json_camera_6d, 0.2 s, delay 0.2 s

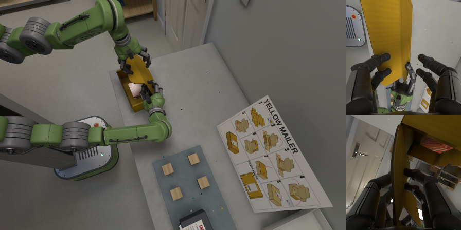R -106 -138 829, -22 -79 57, -86 44 27, 0, tips 18 -6 146, 18 6 146, -18 7 146, -18 -5 145. L -151 -212 764, 15 33 93, 91 -41 0, 56, tips 18 37 146, 18 -35 146, -18 -35 146, -18 37 147. Base. Camera 885, 3 -37 -93
{"right": {"position": [-0.106, -0.138, 0.829], "rotation": [0.464, 0.433, 0.773, -0.858, 0.438, 0.269], "gripper": 0.000, "thumb": [0.018, -0.006, 0.146], "index": [0.018, 0.006, 0.146], "middle": [-0.018, 0.007, 0.146], "ring": [-0.018, -0.005, 0.145]}, "left": {"position": [-0.151, -0.212, 0.764], "rotation": [-0.383, -0.849, 0.364, 0.912, -0.410, 0.004], "gripper": 0.056, "thumb": [0.018, 0.037, 0.146], "index": [0.018, -0.035, 0.146], "middle": [-0.018, -0.035, 0.146], "ring": [-0.018, 0.037, 0.147]}, "base": [0.000, 0.000, 0.000]}

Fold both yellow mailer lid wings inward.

{"right": {"position": [-0.104, -0.138, 0.829], "rotation": [0.459, 0.439, 0.773, -0.862, 0.432, 0.266], "gripper": 0.000, "thumb": [0.018, 0.021, 0.129], "index": [0.018, -0.034, 0.115], "middle": [-0.018, -0.030, 0.121], "ring": [-0.018, 0.030, 0.118]}, "left": {"position": [-0.151, -0.192, 0.812], "rotation": [-0.379, -0.862, 0.337, 0.917, -0.302, 0.259], "gripper": 0.064, "thumb": [0.018, 0.037, 0.146], "index": [0.018, -0.042, 0.147], "middle": [-0.018, -0.038, 0.147], "ring": [-0.018, 0.037, 0.147]}, "base": [0.000, 0.000, 0.000]}
